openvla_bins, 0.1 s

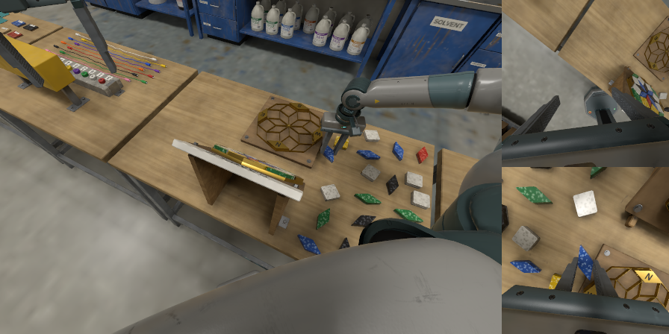R 297 -64 824, -1 55 84, -98 -15 9, 36. L -358 -194 440, 0 54 84, 94 -29 19, 128. Base. Head -20 57. Camera 734, 0 -54 -84

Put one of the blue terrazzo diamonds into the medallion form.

116 116 135 129 128 125 0 128 128 128 128 128 128 255 128 128 128 128 128
